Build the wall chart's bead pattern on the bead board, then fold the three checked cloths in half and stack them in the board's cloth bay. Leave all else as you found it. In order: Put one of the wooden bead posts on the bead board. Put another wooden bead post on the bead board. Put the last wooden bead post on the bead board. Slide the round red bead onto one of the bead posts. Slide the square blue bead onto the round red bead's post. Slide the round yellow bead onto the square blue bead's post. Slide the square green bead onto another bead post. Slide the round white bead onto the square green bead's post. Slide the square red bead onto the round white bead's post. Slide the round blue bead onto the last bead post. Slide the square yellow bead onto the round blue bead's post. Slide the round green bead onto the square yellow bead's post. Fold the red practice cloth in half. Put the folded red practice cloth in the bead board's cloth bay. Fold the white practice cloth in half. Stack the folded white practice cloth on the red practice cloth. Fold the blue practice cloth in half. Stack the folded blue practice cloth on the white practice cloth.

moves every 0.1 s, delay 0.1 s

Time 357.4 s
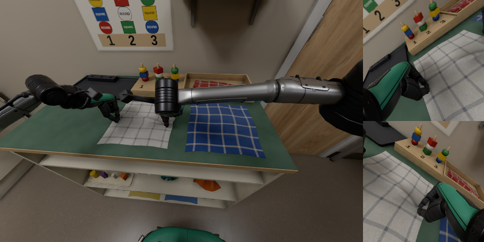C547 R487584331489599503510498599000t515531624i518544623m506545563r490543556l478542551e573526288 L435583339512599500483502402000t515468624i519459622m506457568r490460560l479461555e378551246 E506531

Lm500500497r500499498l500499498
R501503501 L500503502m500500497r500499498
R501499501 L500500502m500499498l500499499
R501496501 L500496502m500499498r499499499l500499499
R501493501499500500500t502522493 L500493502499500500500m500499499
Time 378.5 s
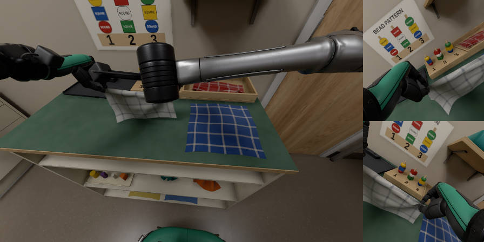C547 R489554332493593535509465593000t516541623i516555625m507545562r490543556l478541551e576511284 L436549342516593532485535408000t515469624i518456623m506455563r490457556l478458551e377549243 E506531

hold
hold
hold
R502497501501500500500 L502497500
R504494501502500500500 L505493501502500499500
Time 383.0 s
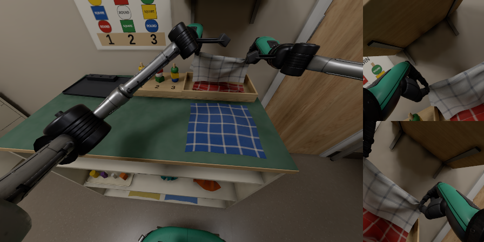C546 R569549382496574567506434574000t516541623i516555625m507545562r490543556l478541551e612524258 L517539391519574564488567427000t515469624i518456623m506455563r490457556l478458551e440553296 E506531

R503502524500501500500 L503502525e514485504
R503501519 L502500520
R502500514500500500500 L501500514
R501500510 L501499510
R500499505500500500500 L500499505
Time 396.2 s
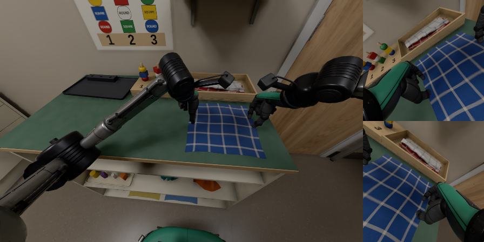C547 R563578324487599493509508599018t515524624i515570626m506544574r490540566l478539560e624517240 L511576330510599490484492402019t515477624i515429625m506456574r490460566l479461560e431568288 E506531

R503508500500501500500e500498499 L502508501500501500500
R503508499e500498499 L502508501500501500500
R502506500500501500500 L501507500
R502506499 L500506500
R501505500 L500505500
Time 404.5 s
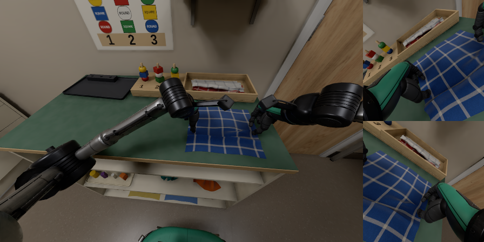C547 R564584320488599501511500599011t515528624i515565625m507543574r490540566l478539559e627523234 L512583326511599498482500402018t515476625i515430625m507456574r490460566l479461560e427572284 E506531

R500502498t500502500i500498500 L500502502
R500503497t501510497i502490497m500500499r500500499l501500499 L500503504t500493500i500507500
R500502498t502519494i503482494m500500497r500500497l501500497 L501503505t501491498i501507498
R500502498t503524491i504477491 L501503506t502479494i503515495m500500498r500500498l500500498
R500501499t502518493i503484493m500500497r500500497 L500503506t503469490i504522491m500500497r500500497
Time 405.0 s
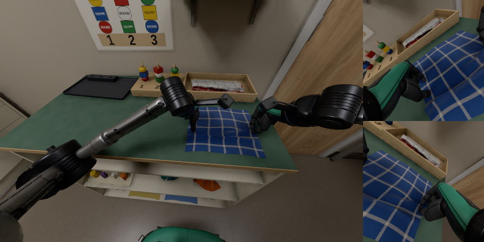C547 R564584319488599501511500599000t516539622i517554623m507543572r490540564l479539558e627523234 L512583327511599498482500402012t515475625i516439625m507456574r490460566l479461560e427572285 E506531

R500501499m500500497r500500497l501500498 L500502505t502474491i503519492m500500497r500500497l501500497
R500501499t502515495i502488495m500500497l501501498 L500500503t499509503i498489504m500500502r500500502l500500501
R500501499t501512496i500490496m500500497r500500497l500500498 Lt499502501i499497502m500501502r500500501l500500501
Rt500509497i499492497m500500497r500500497l500500498 Lt501494498i501505499m500500498r500499498l500500498
Rt500505499i500495499m500500497l500500498 Lt501492497i502509497m500500497r500500497
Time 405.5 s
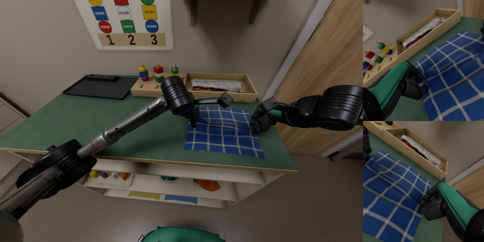C547 R564584319488599501511500599000t516539622i517554623m507543568r490540560l479540554e627523233 L512583328511599498482500402000t516462622i516445624m507456573r490460565l479461559e427571285 E506531

Rt500503500i500498500m500500497r500501497l500501498 Lt500497499i500503499m500500497r500500497
Rt500501500i500500501m500501498 Lt500500501i499500500m500500497r500500497l501499498
Rr499502499l500501499 Lt499502501i499498501m500500497l500499498
Rt500499500i500500501m500500502r499501501l500500501 Lt500503501i500497501m500500497
Rt500498501i500501500m500500503r500500503l500500502 Lm500500499r499499499
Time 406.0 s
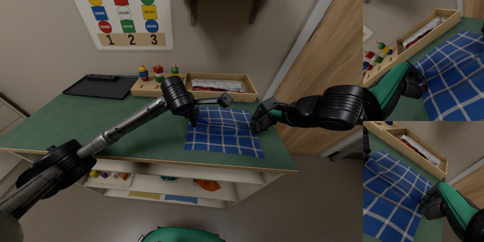C547 R564584319488599501511500599000t515539623i516555624m507544564r490541557l479541552e627523233 L512583328511599498482500402000t516460622i517447624m507456568r490460560l479460554e427571285 E506531

Rm500500502r500500502 Lt500503501i500498501r499499500
R500501500502500499500t500496501i499503500m500499503r500500502l501499502 L500501499502500499500t500505501i499495501m500500502r500500501l500500502
R500500501504500499500t500492501i499507501m500498504r500498503l501499504 L500501498504500499500t499511502i498489502m500501504r500501503l500500503
R501500503504500499500t500490501i499509501m500500503r500497504l500500503 L500500497504500500500t499514501i498486501m500502504r500502504l500500503
R501500504503500500500t499490501m500500502r500498503l500500503 L500500496503500500500t500514502i499487501m500501504l500500503
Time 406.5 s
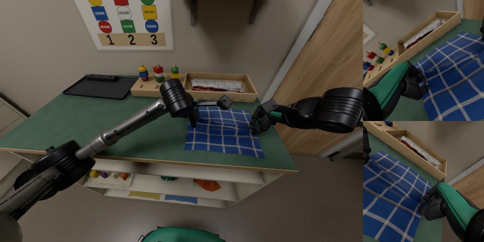C547 R564584319489599504511497599000t515537623i516558625m507543569r490541561l479540555e627524233 L512583328512599501482503402000t515463623i516442625m507456569r490460561l478460555e426572284 E506531

R501500505502500500500t499490501m499500502r500500502 L499501496t500514501i500491500r500500502
R501500504t499491501m499500502l500500502 L499501496t500511501i500497500r500500502
Rm500500502r500501501l500500501 L500501497t500512501m499499502
R500501501t499494501m500500502r500501501 L500500497t499510501r500499501l501501501
Rt498495501m500500502r500501501l500499501 L500500497t500509501i500501500r500499501
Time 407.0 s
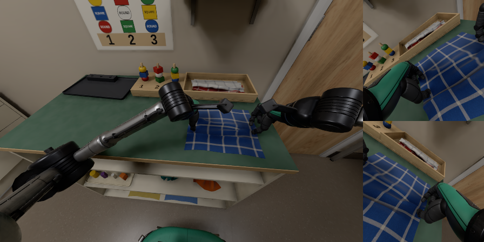C547 R565583321489599507511494599011t516528624i516565625m506543572r490539564l478540559e627524233 L512583327512599504482506402017t515475624i515429625m507457573r490461565l478460558e426572283 E506531

Rr500501501 Lt500504501
L500501498t500493499i500507499m500500499r500499500
Lt501485497i502513497m500500497r500500497l500500497
Rl501500500 Lt501480495i502517495
Rt498497501 Lt500503501i499495501m500500501r500500501l500500501
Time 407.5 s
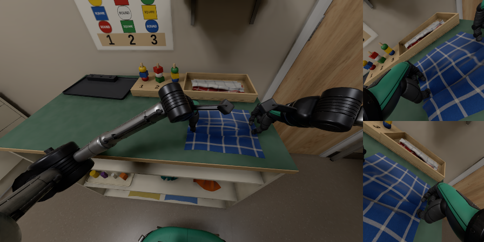C547 R565583321489599507511494599012t515527624i515565625m506543574r490540566l478539560e627524233 L512583326512599503482505402008t516470623i516438624m506457572r490460564l479461558e426572283 E506531

Lt499510503r500500502l500500502
hold
Lt499507501r500500501l500500501
Lt500506501
Lt500507501
R501502500498500500500 L500501500498500500500
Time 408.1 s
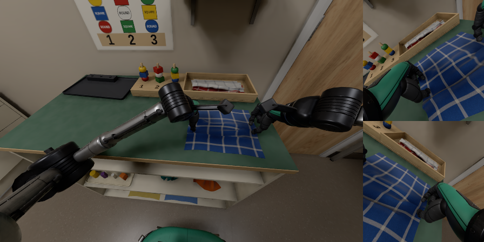C547 R565583321489599507511494599012t515527625i515565625m506543574r490540566l479539560e627524233 L512583326512599503482506402014t515473624i515431625m506457574r490460566l478461560e426572283 E506531

R501502500496500501500 L500501500497500500500t499507501
R500503500495500501500 L501502500496500501500
R500503500496500500500 L501503500496500501500
R500503500497500500500 L500503500496500501500t499507501
R501503500498500500500 L500504500
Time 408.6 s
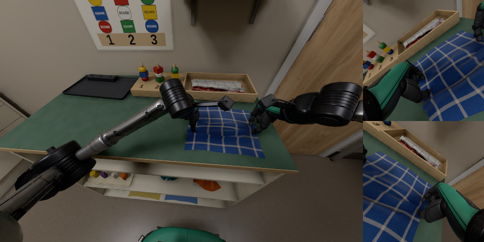C547 R565584321488599501511500599011t515528625i515566625m506543574r490540566l479539560e627523235 L512583326511599499482501402016t515475624i515431625m506457574r490460566l478461560e427572284 E506531

L500504500t500505500
R500503499499500500500i499500500 L500504500499500500500
Lt500503500
Lt500501500
Rt499501500i500497500 Lt500499500i500499500
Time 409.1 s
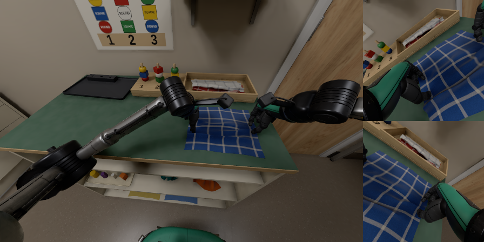C547 R565584321488599500511502599012t515528625i515566625m506543574r490540566l479539560e626522236 L512583326512599497482499402022t515480625i515431625m506457574r490460566l478461560e427572284 E506531

Rt500505500i500495500 L500504499498500501500
R501504498498500500500 L500504500497500501500t500498500
Rt500506500i500498500 Lt500498500
R501505497t500506499 Lt500497500
Rt500505500
R501505497t500505500 L500505499498500501500
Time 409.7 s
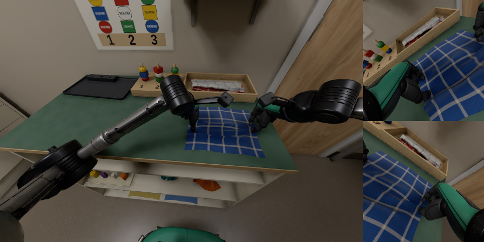C547 R565583321488599499511502599005t515535624i515567626m506543574r490540566l479539560e627522236 L512583326511599495482497402019t515478625i515430625m506457574r490460566l478461560e428572285 E506531

R501506497t500504500
R501506497t500505500 Li499500501
R501506497t500505500
R501506497t500505500
Rt500506500 L500506500
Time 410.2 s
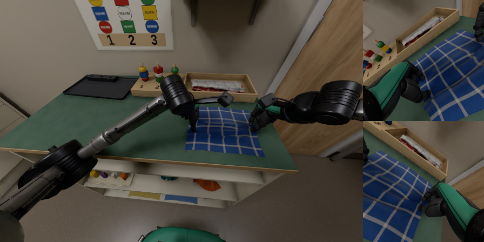C547 R564583321488599500510501599000t515540625i515569627m506543574r490540566l479539560e627523235 L512583326511599495482497402018t515477625i515430626m506457574r490460566l478461560e428572285 E506531

R501506498497501500500
Ri501493498
Rt501512496i503481496m500500499r500500499l500500499
Rt502521491i504472491m500500497r500500497l500500497
Rt503527487i505468488
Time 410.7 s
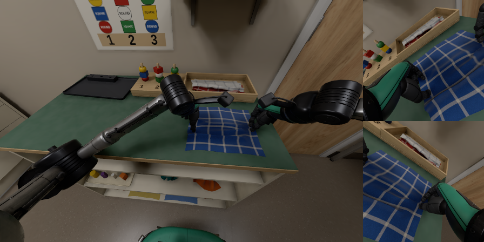C547 R565584320488599499511503599000t516545625i516562626m506544574r490540565l479539559e627523235 L512583326511599495482497402018t515477625i515430626m506457574r490460566l478461560e428572285 E506531

Rt502525488m500500497r500500497l501500497
Rm500500497r500500497l501501497 Li500501500
Rm500500497
Rm500500497r500500497l500500498
Rm500500497r500500497l500500498
Rm500500497l500500498
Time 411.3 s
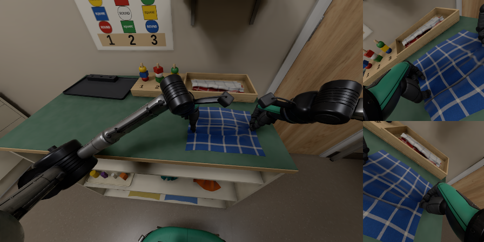C547 R564584320488599498511503599000t515548624i516557624m506544569r490540560l479540554e627523236 L512583326511599495482497402018t515477625i515430626m506457574r490460566l478461560e428572285 E506531

Rm500500497r499501498l500501498
Rm500500497
Rm500500497r500501499l500501499
Rr500501499l500501499
Rm500501498
Rr500501499l500501499
Rr500501499 Li500501499
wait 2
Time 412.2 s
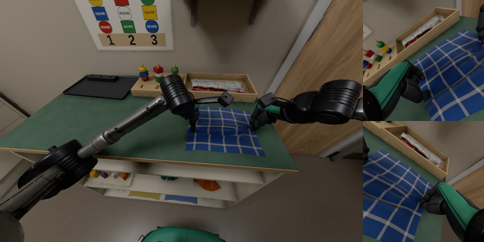C547 R564584320488599498511503599000t515548624i516557624m506545563r490542556l478542551e627523236 L512583326511599495482497402018t515477625i515430625m506457574r490460566l478461560e428572285 E506531

hold
R501503500500500500500
R501502500 L500504500499500500500
R501500500 Li499502501
R500498500500500500500 L500503500
R500496500
R500494501
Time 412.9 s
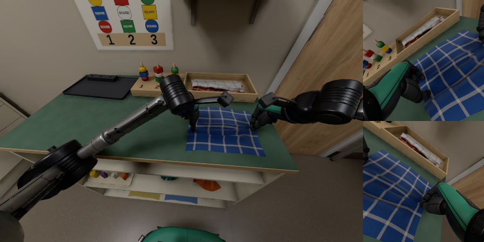C546 R563584318488599498512503599000t515548624i516557624m506545563r490542556l478542551e624523233 L510583325512599495482497402018t515477625i515431625m506457574r490460566l478461560e426572284 E506531

R500493501
R500494500 L500503499
R500495500
R500495500
R500495500t504523488 Li501500500
